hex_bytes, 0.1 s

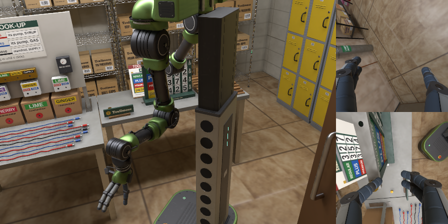R -202 672 1940, 1 100 0, 28 0 -96, 40, tips 0 -30 145, 12 28 147, -12 28 147. L -258 840 764, -31 81 -50, 42 59 69, 126, tips 0 75 145, 12 -74 147, -12 -74 147. Base. Camera 1760, -3 49 87, 100 6 0

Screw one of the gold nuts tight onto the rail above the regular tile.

7C37BC7FD800800800B448008008008008008008008008008037FD808800800800000800800800800800800800800800800802804
